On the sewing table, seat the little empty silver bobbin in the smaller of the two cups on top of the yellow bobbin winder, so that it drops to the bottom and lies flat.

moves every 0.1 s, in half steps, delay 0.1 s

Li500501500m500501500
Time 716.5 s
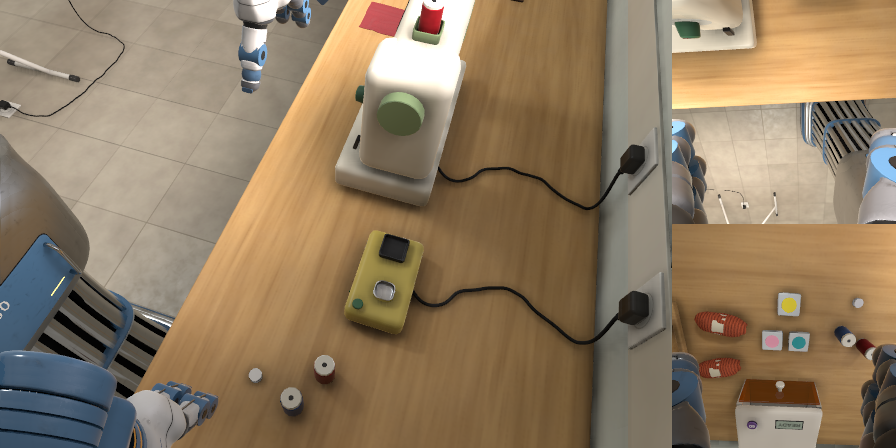C557 R459623261500600500531500595114t500428616i515570617m485570617e391534268 L479599385500600500469500405115t500572616i515429617m485429617e406522397

L496504489498502498500t500495500i500506500m500506500
L492510472495506493500t500488500i500512500m500512500
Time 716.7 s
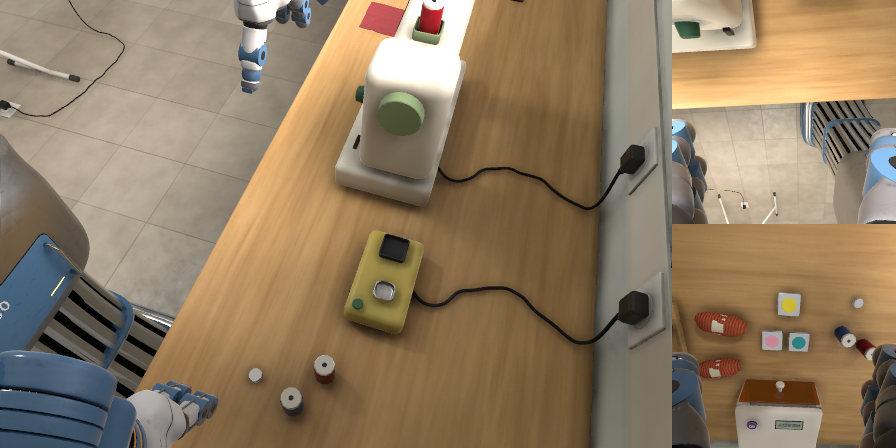C557 R459624261500600500531500595114t500428616i515570617m485570617e391534268 L479599385500600500469500405115t500572616i515430617m485430617e406522397

L487518450493510486500t500488500i500512500m500512500
R498498500 L481526430490512481500t500489499i500511499m500511499
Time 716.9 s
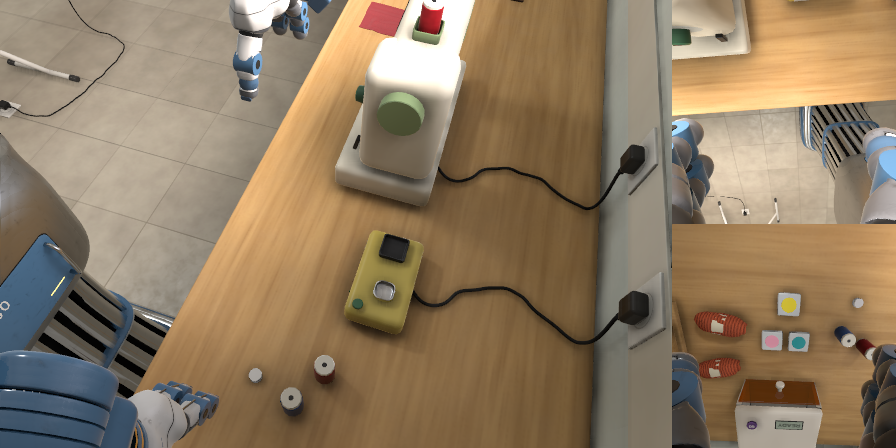C557 R460624261500600500531500595114t500428616i515570617m485570617e391534268 L479600382502600498467499406110t500568617i515435618m485435618e405521397

L474534414487516477500t500490499i500511499m500511499
L470540405486518472500t500489500i500511500m500511500
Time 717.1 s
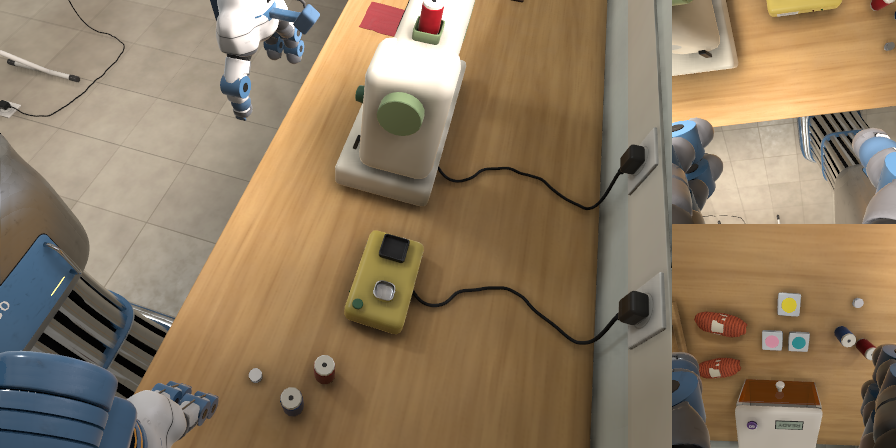C557 R459624261500600500531500595114t500428616i515570617m485570617e391534268 L476604373511599493461498408093t500559616i515444618m485444618e403520396

L468544403486518470500t500488500i500512500m500512500
L467546400487518468500t500488500i500512500m500512500
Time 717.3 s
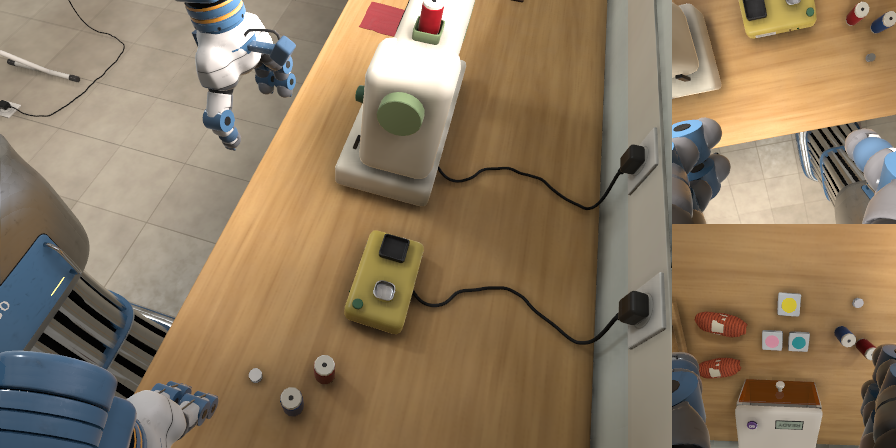C557 R459623261500600500531500595114t500428616i515570617m485570617e391534268 L473609362521597487455498411081t500553616i515450617m485450617e400518396

L469546409488518471500t500488500i500512500m500512500
L474542425489514475500t500488500i500512500m500512500
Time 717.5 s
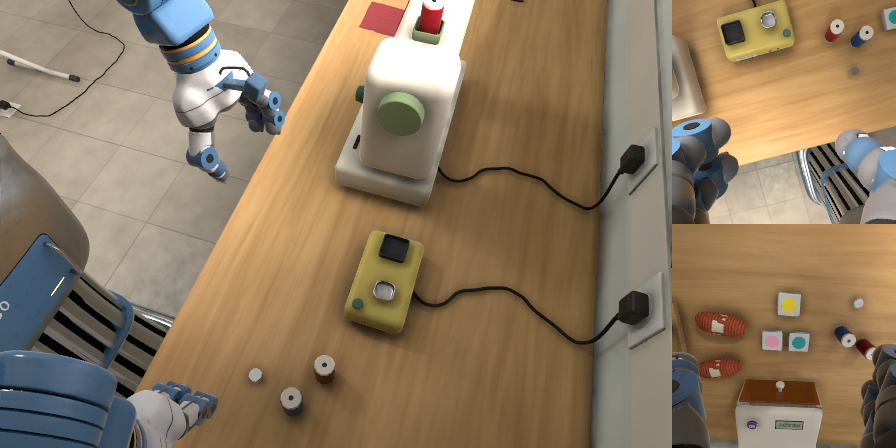C557 R459623261500600500531500595114t500428616i515570617m485570617e391534268 L469614351531593481449500414068t500546616i515456617m485456617e399517394

L478538434491512477500t500495500i500502500m500502500
L480532444494510480500t500492498i500507499m500507499
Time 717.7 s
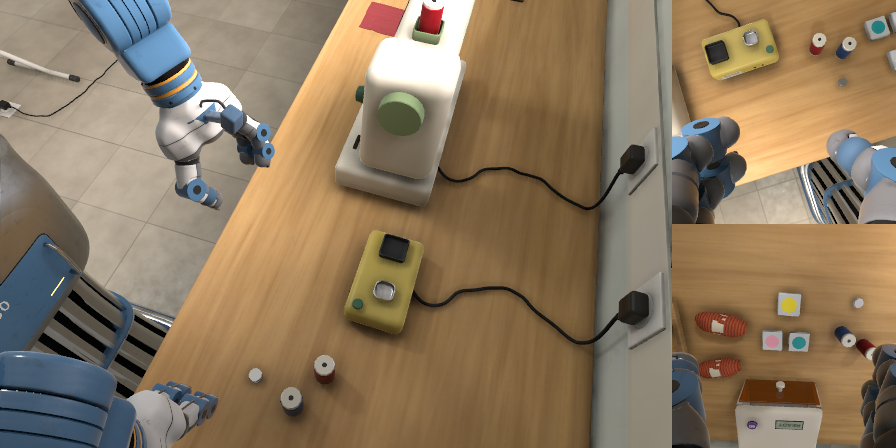C557 R459623261500600500531500595114t500428616i515570617m485570617e391534268 L467619344538589476445502417055t500540616i515462617m485462617e400517390

L481526457495508487500t500497500i500503500m500503500
L485520466496506491500t500495499i500504499m500504499
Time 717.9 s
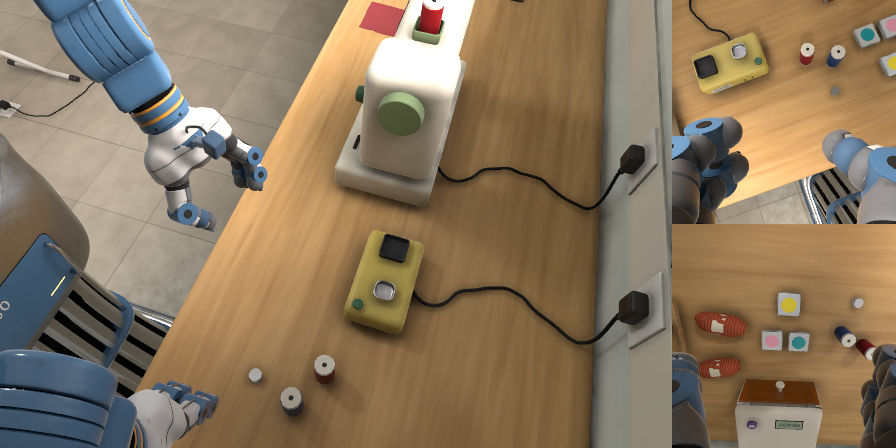C557 R460623261500600500531500595114t500428616i515570617m485570617e391534268 L465622338543586473442504419051t500537616i515463617m485463617e400516381

L490516473498506489500t500488497i500510498m500510498e478500389
L492516474499504487500t500498500i500502500m500502500e477506392
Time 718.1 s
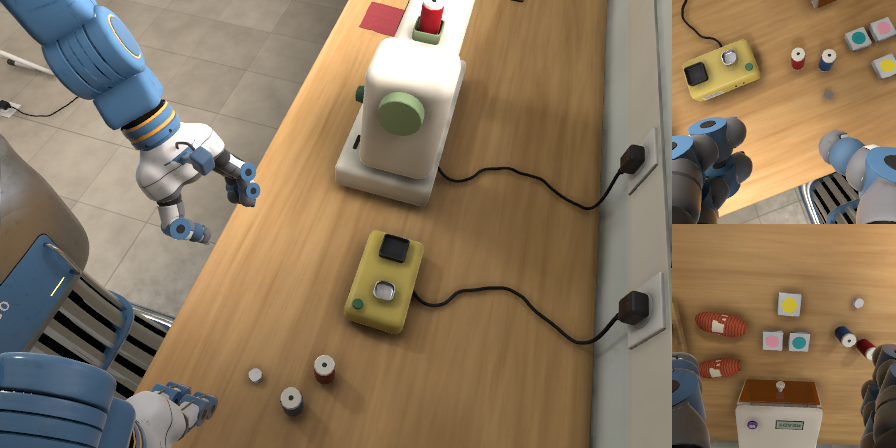C557 R459623261500600500531500595114t500428616i515570617m485570617e391534268 L463624334545584471440504420047t500535615i515466617m485466617e399515371

L492516472497504487500t500495499i500505499m500505499e483514408
L488528461495506485500t500504502i500498501m500498501e485530390
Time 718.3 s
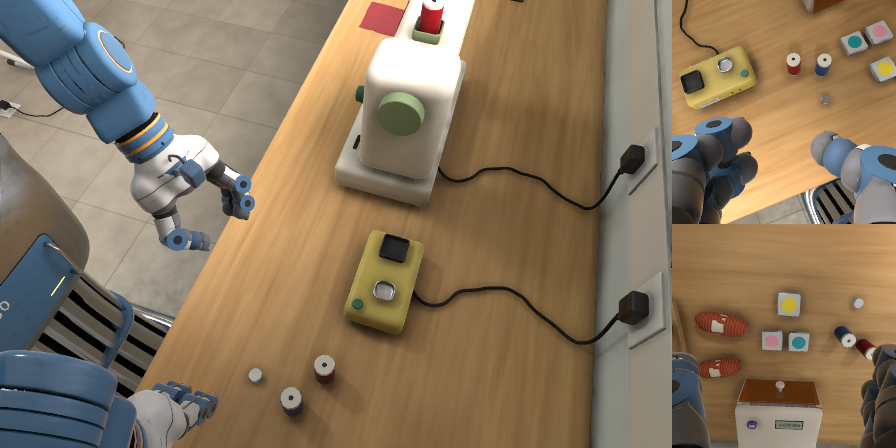C557 R459624261500600500531500595114t500428616i515570617m485570617e391534268 L462626331548582469439507421039t500530614i515469616m485469616e396516359

L481546438495510476500e477558345
L478562421495512468500e470592323
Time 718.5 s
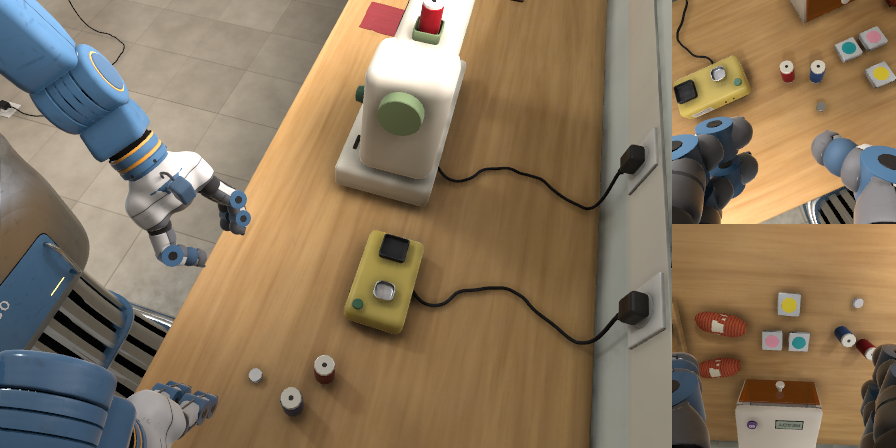C557 R460623261500600500531500595114t500428616i515570617m485570617e391534268 L461630326552578466437509423039t500531615i515469617m485469617e395518348

L477574417496514464500e468620331
L482582424496514464500t500501500e467640351
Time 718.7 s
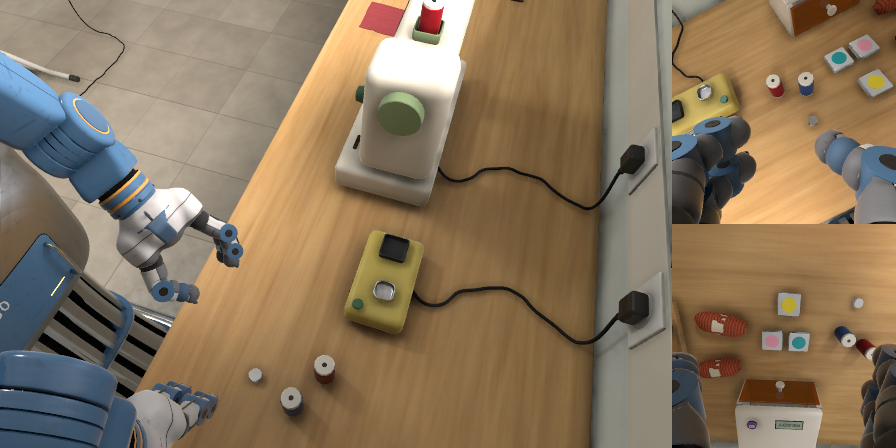C557 R459624261500600500531500595114t500428616i515570617m485570617e391534268 L459637317560571462435516426043t500533616i515468617m485468617e392528329

L490590432494512464500e470656375
L497594442495510468500e478654407
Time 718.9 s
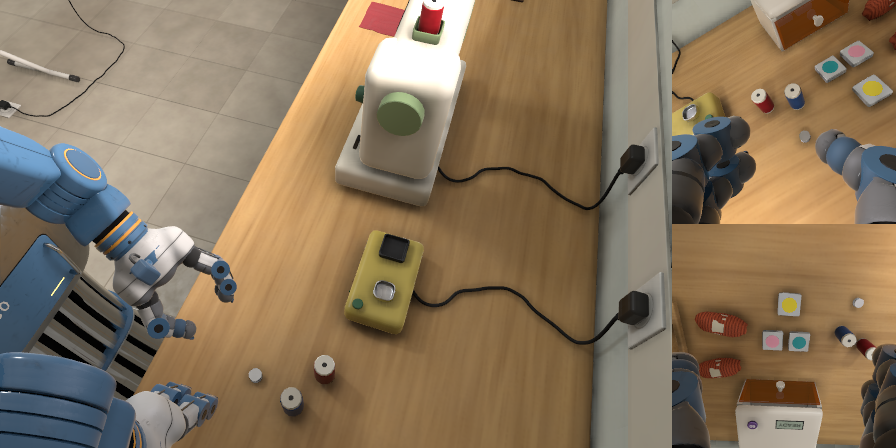C557 R459623261500600500531500595114t500428616i515570617m485570617e391534268 L457646309567561458434524429043t500534616i515468617m485468617e388542313

L505588458497508477500e492630443
L512576474499504487500e506598471
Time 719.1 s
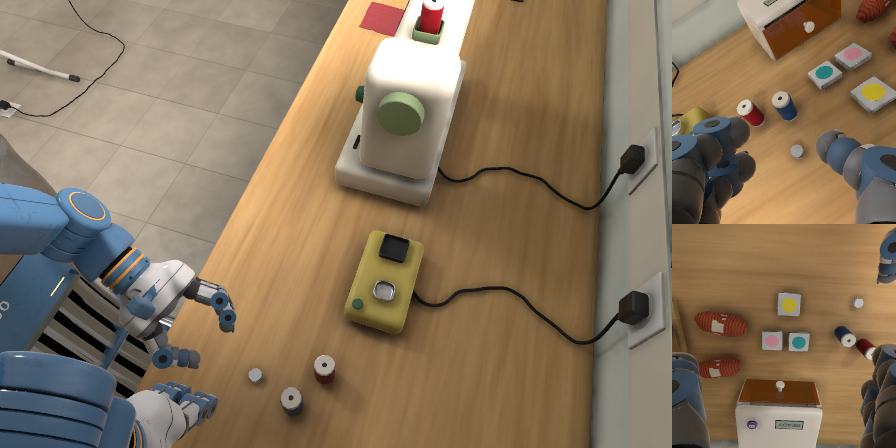C557 R459624261500600500531500595114t500428616i515570617m485570617e391534268 L458656303572553455434530431044t500534616i515468617m485468617e386559302

L513558488
L511538496498500500500
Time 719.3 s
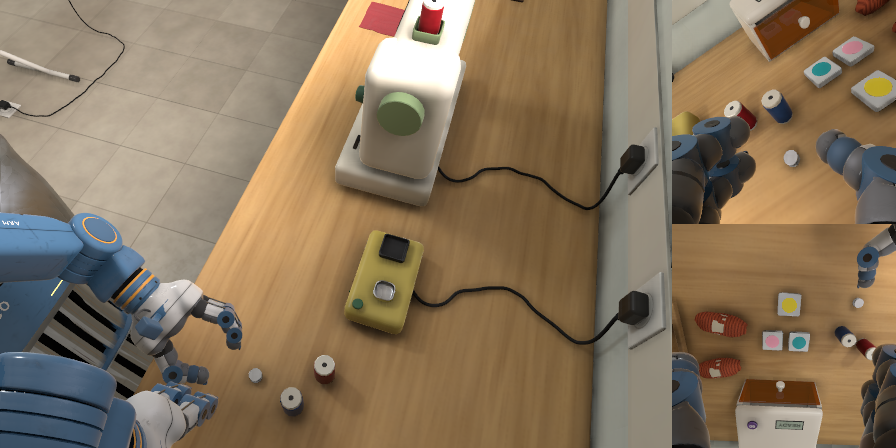C557 R460623261500600500531500595114t500428616i515570617m485570617e391534268 L459664301573550454435532432044t500534616i515468617m485468617e386570299

hold
L500504500
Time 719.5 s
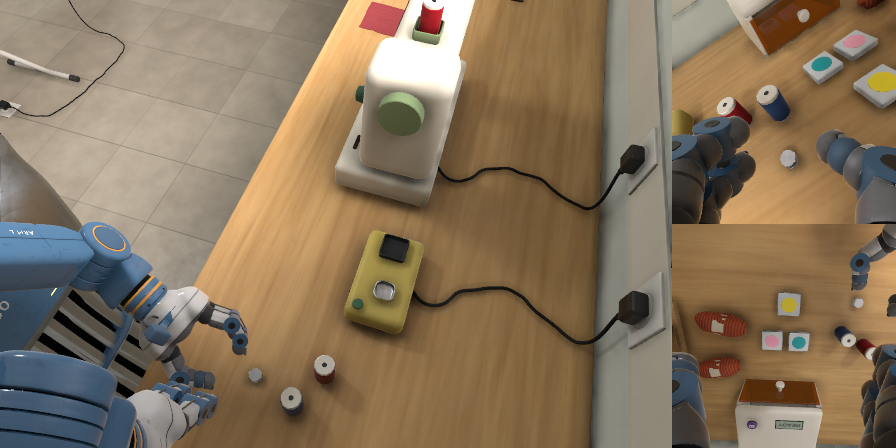C557 R460624261500600500531500595114t500428616i515570617m485570617e391534268 L461667301573550453435532432044t500534616i515468617m485468617e388575299

hold
hold
L514504501t500495500i500504500m500504500
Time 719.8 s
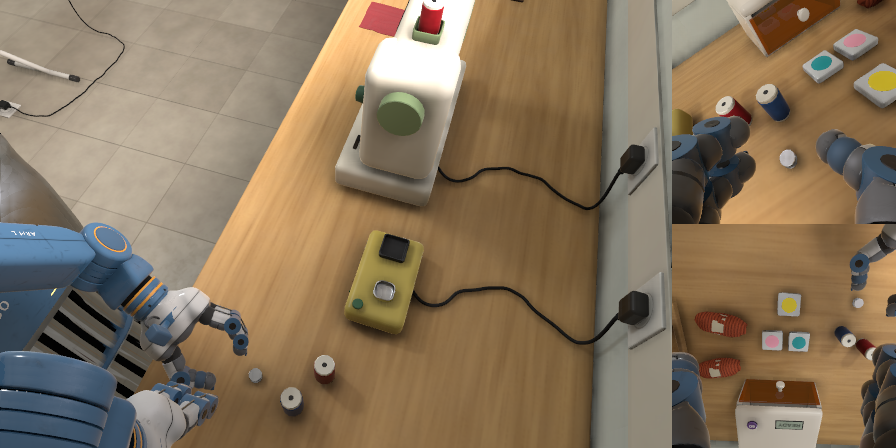C557 R459623261500600500531500595114t500428616i515570617m485570617e391534268 L460667301573550453435532432044t500534616i515468617m485468617e389575299

L531512501i500505500m500505500
L536522502t500495500e525526506
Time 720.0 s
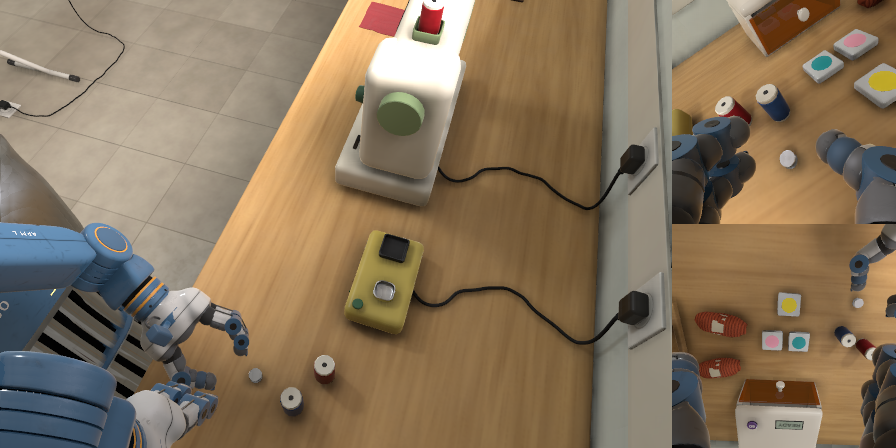C557 R459623261500600500531500595114t500428616i515570617m485570617e391534268 L461667301573550453435532432043t500533616i515468617m485468617e390575299

L534532502t500495500i500505500m500505500
L522542501t500499500i500501500m500501500
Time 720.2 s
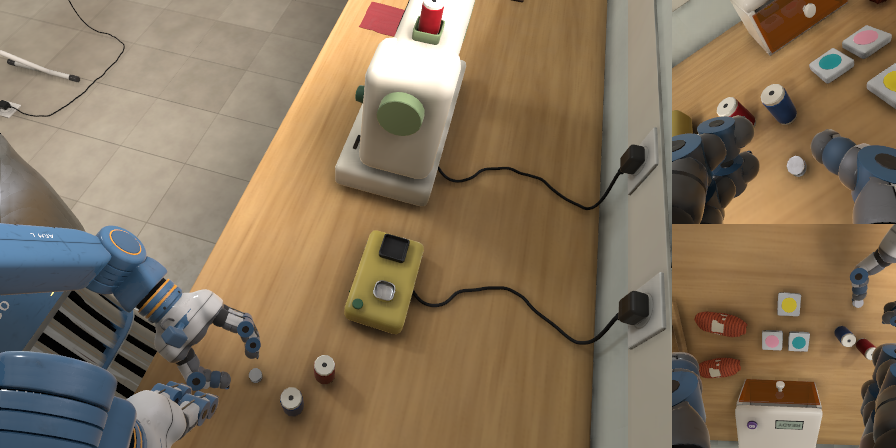C557 R460624261500600500531500595114t500428616i515570617m485570617e391534268 L466670301573550453435532431036t500530616i515471617m485471617e393578300

L512548501t500494498i500504499m500504499
L504546501t500498500i500502500m500502500e506544499
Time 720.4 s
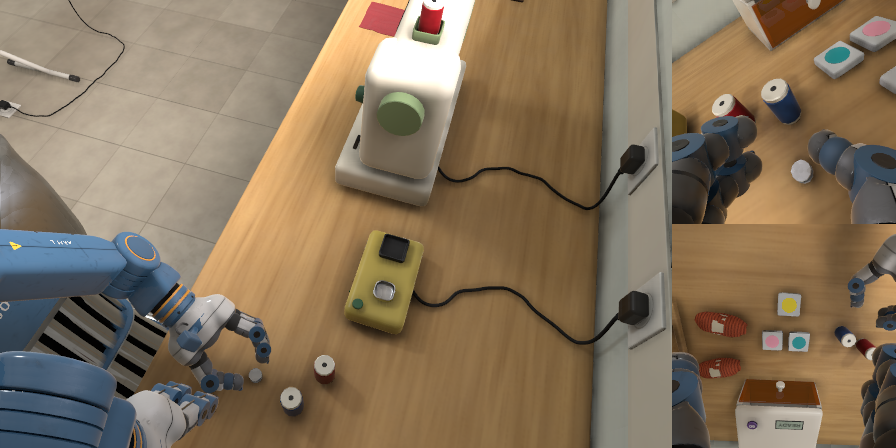C557 R459623261500600500531500595114t500428616i515570617m485570617e391534268 L469674301573550453434532432033t500528616i515473617m485473617e395582300

L502538500t500496498i500503499m500503499
L500530500t500492497i500506498m500506498
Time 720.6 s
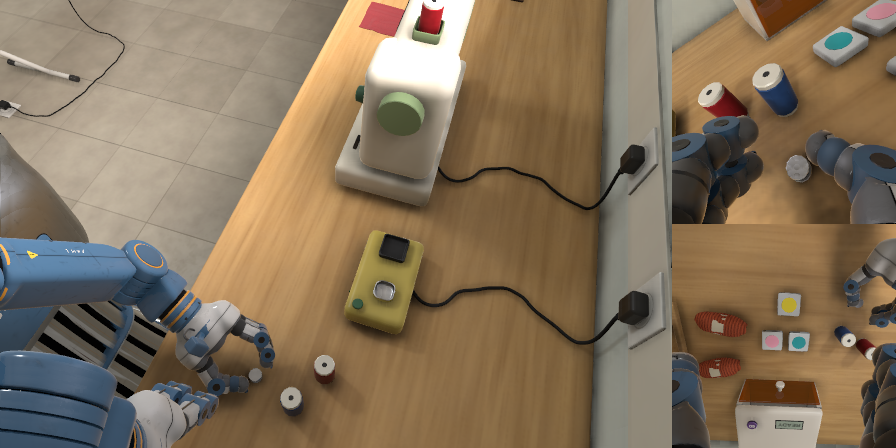C557 R460623261500600500531500595114t500428616i515570617m485570617e391533268 L469679301573550453434532432030t500526615i515474617m485474617e397587301

L498524502t500499500i500501500m500501500
L500514500t500497499i500503499m500503499
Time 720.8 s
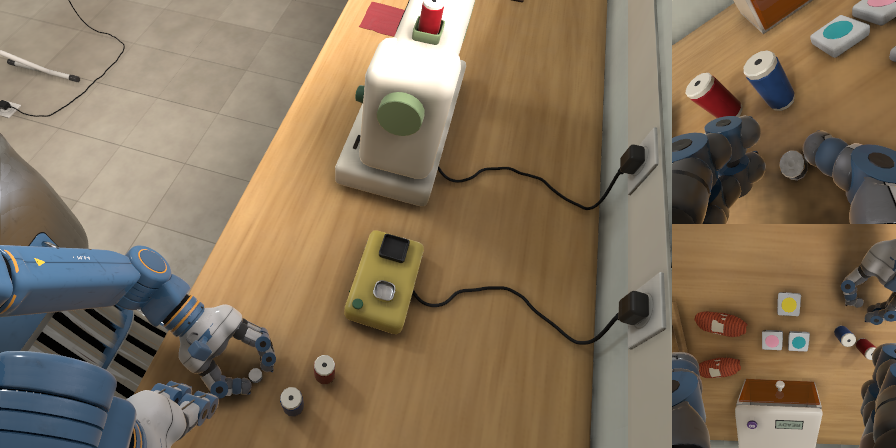C557 R460624261500600500531500595114t500428616i515570617m485570617e391533268 L469683301573550453434532432026t500524614i515476616m485476616e397591301

L500510500t500504502i500498501m500498501
hold
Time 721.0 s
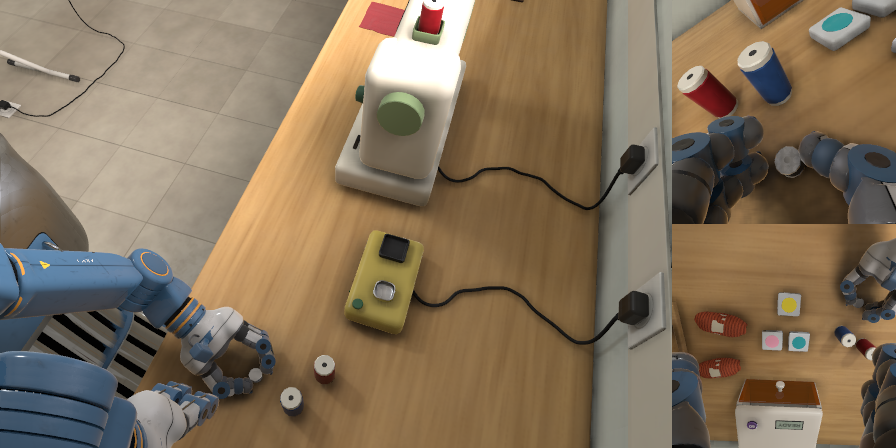C557 R460624261500600500531500595114t500428616i515570617m485570617e391533268 L470685301573550453435532431023t500522614i515477616m485477616e398592301

Lt500505502
Lt500506503i500499501m500499501
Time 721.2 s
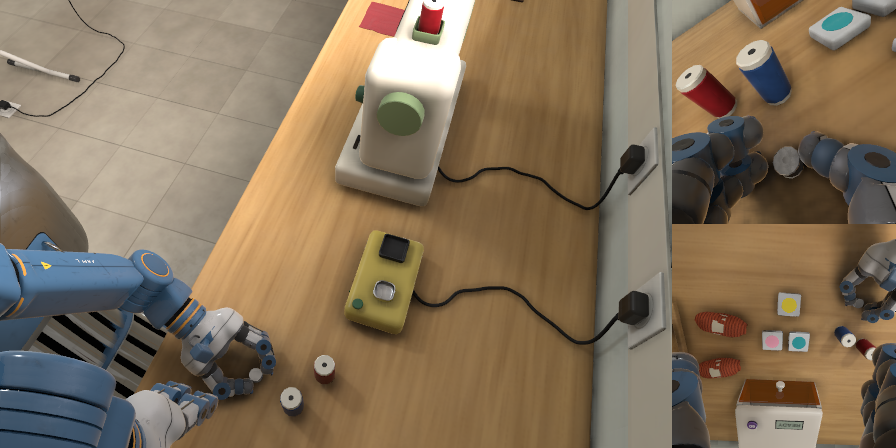C557 R459623261500600500531500595114t500428616i515570617m485570617e391533268 L470685301573550453435532431023t500522614i515476617m485476617e398592301

Lt500507503
L498504500t500507503
Lt500508503
Lt500508503
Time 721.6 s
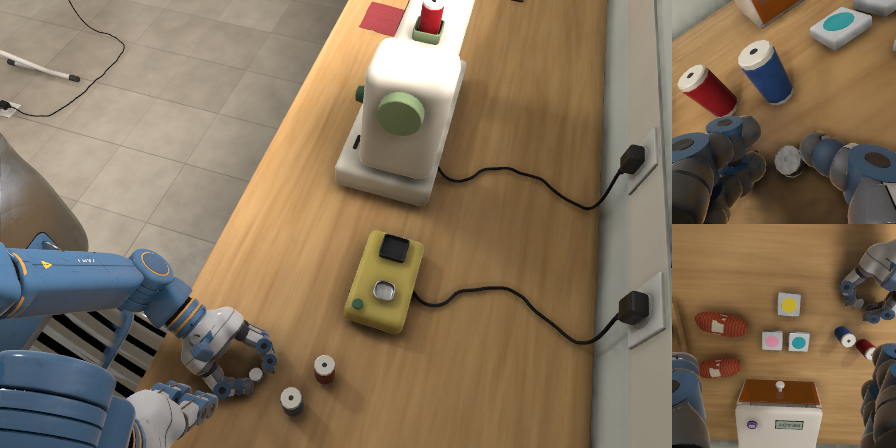C557 R459623261500600500531500595114t500428616i515570617m485570617e391533268 L470685301573549453435532431025t500523615i515475617m485475617e398592301

Lt500509503
hold
Lt500503502i500503500m500503500
Lt500498501i500505500m500505500
Lt500497501i500505500m500505500
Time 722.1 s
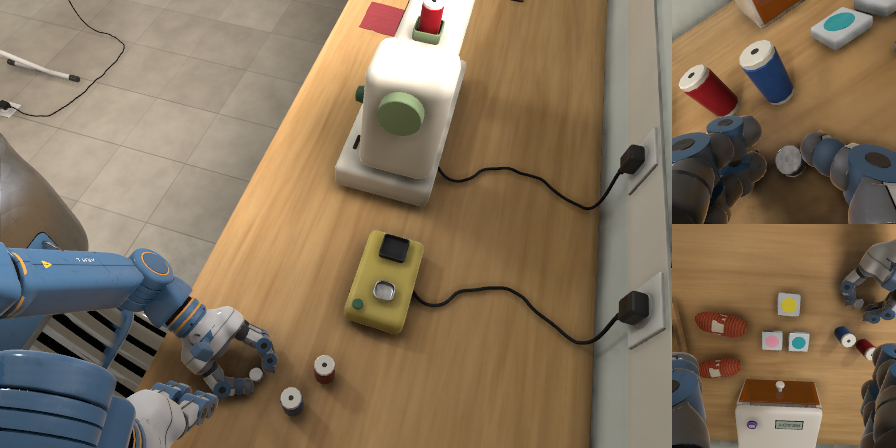C557 R459623261500600500531500595114t500428616i515570617m485570617e391533268 L470685301573549453435532431024t500523615i515476618m485476618e398592301

Lt500497501i500506500m500506500
Lt500497501i500506500m500506500
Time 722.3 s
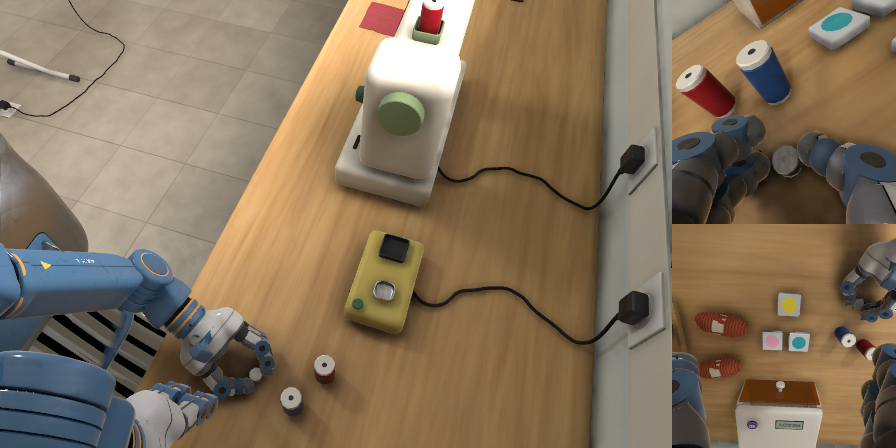C557 R459623261500600500531500595114t500428616i515570617m485570617e391533268 L469685301573550453435532431020t500521615i515478618m485478618e398592301

Lt500496501i500506500m500506500
Lt500501500i500506499m499502499
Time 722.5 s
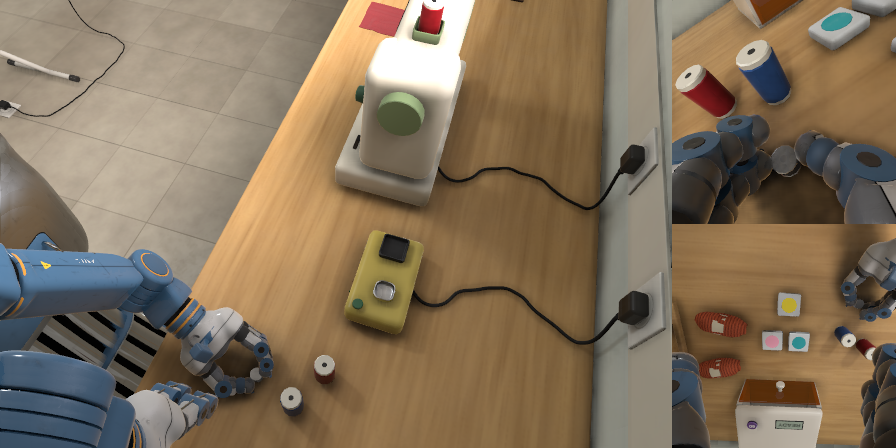C557 R459623261500600500531500595114t500428616i515570617m485570617e391533268 L469685301573550453435532431015t500519616i515482618m486481618e398592301

Li500507502m499501499
Li500507502
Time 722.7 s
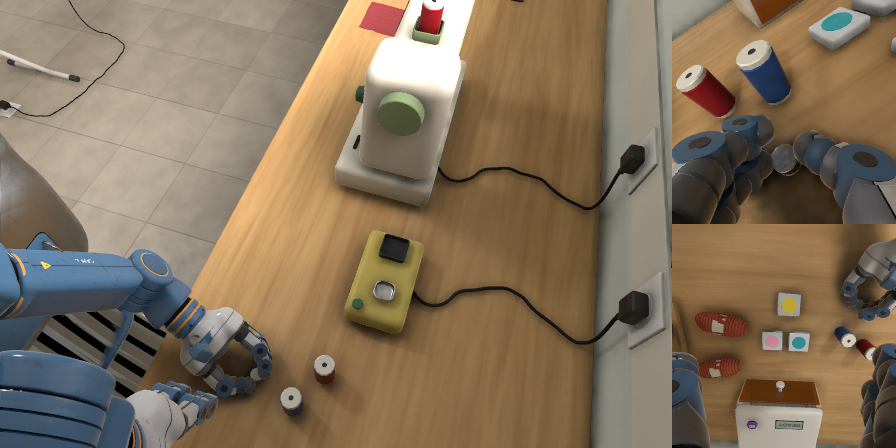C557 R459623261500600500531500595114t500428616i515570617m485570617e391533268 L469685301573550453435532431013t500518616i515485618m486481619e398592301

Li500508501
hold
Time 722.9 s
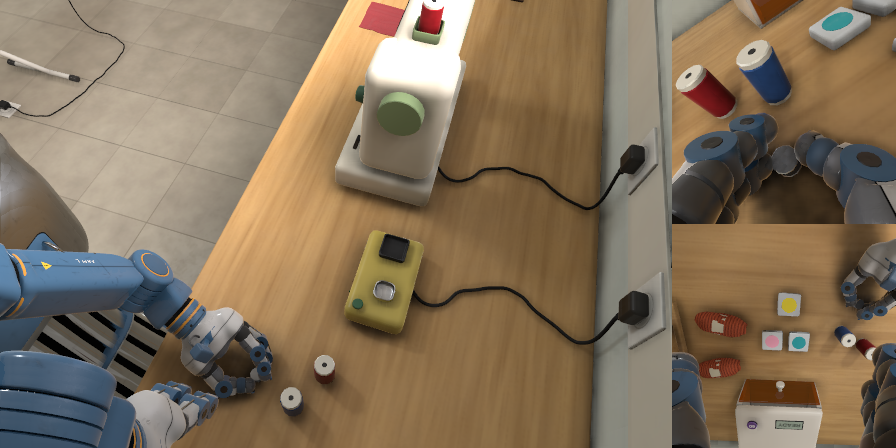C557 R459623261500600500531500595114t500428616i515570617m485570617e391533268 L470685301573550453435532431012t500519615i515487621m486481618e398592301

Li500503498m499502499
Li500500499
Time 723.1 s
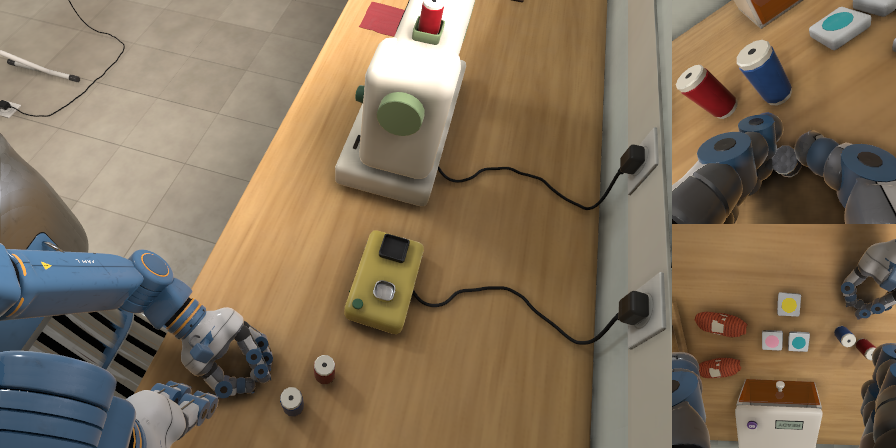C557 R459623261500600500531500595114t500428616i515570617m485570617e391533268 L470685301573550453435532431011t500519615i515491620m486481618e398592301

hold
hold
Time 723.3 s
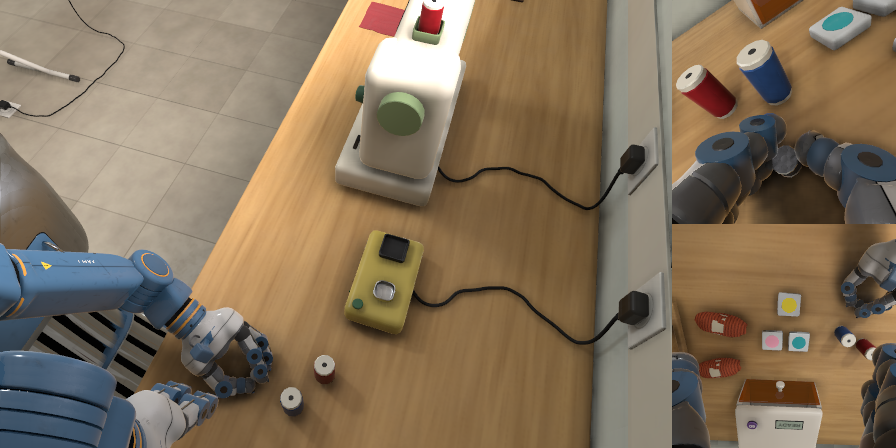C557 R459623261500600500531500595114t500428616i515570617m485570617e391533268 L470685301573550453435532431010t500519615i515492619m486481618e398592301

L498492502
L498480502
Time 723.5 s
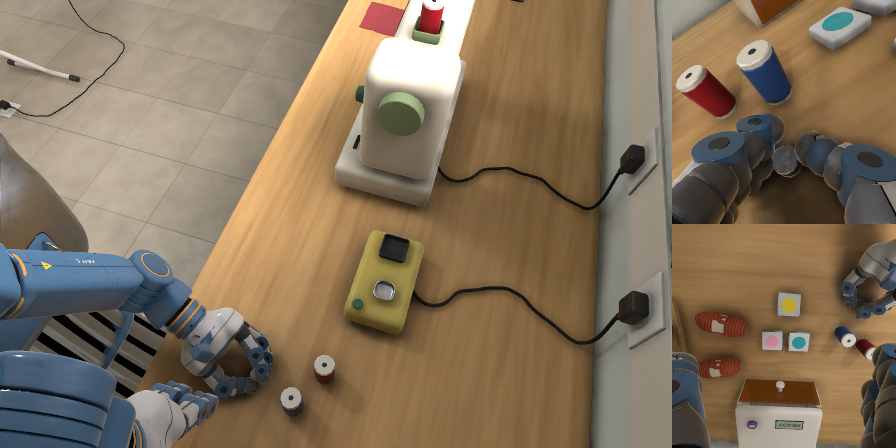C557 R459623261500600500531500595114t500428616i515570617m485570617e391533268 L470685301573550453435532431011t500519615i515491619m486481618e398592301

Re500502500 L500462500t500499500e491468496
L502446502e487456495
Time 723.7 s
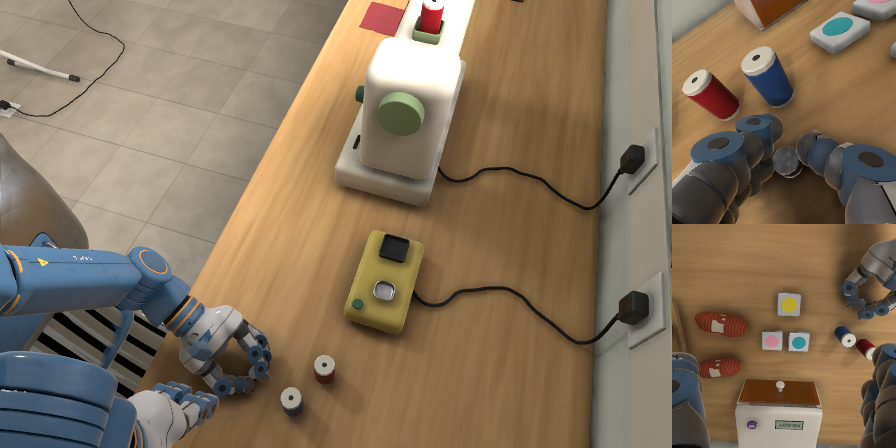C557 R460624261500600500531500595114t500428616i515570617m485570617e391533268 L469682301573550454435532432012t500520616i515490619m485482617e398590301

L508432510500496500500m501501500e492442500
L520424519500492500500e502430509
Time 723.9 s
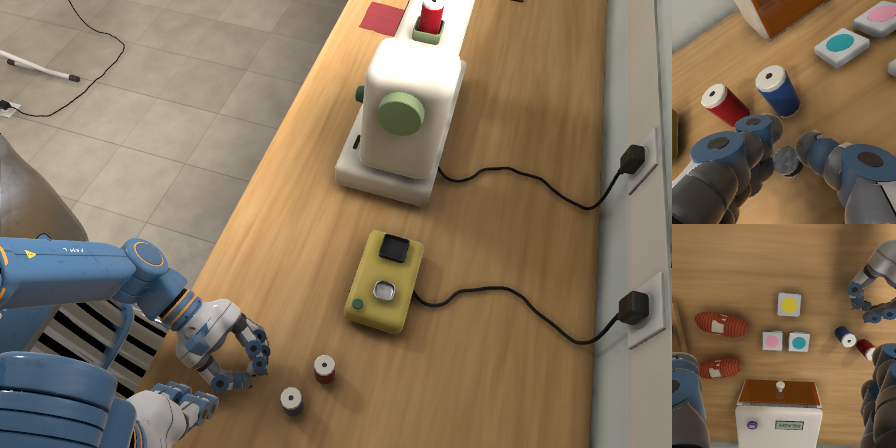C557 R459624261500600500531500595114t500428616i515570617m485570617e391534268 L470676302573550454435532431011t500520616i515490619m485482617e396586300

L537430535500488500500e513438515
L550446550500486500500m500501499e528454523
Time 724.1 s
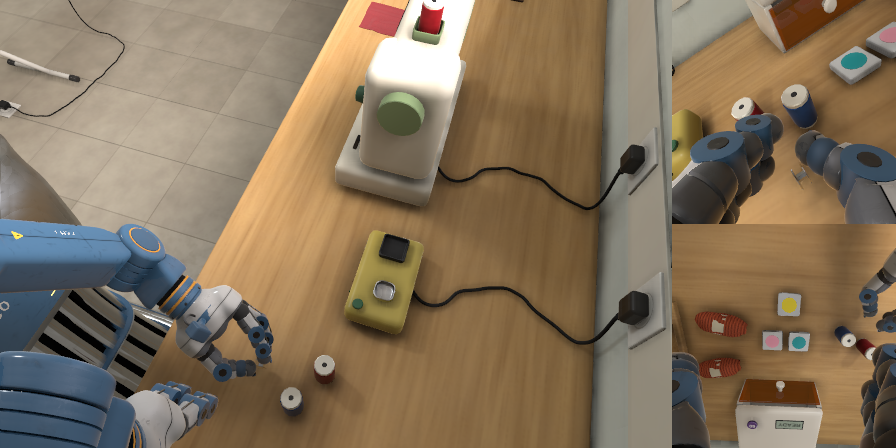C557 R459623261500600500531500595114t500428616i515570617m485570617e391534268 L473667304575550456437532429010t500519615i515490619m485482617e396578301

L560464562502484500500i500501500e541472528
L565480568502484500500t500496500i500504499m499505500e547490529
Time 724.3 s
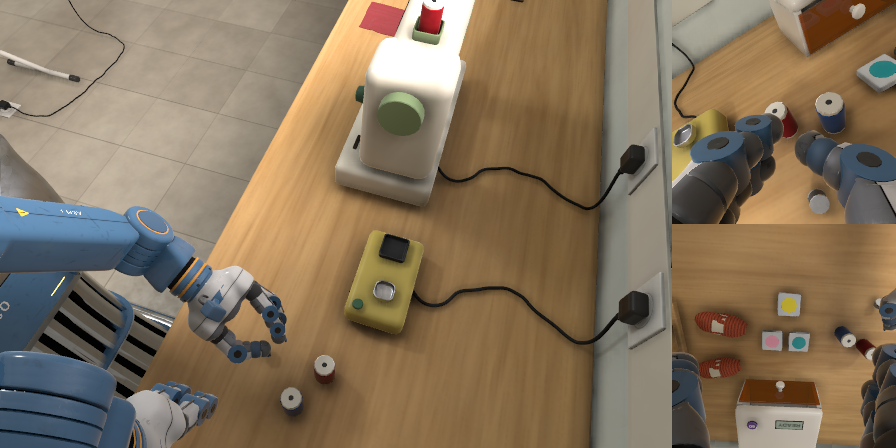C557 R459623261500600500531500595114t500428616i515570617m485570617e391534268 L479662310577550461441532426010t500519615i515490619m485483617e399573304

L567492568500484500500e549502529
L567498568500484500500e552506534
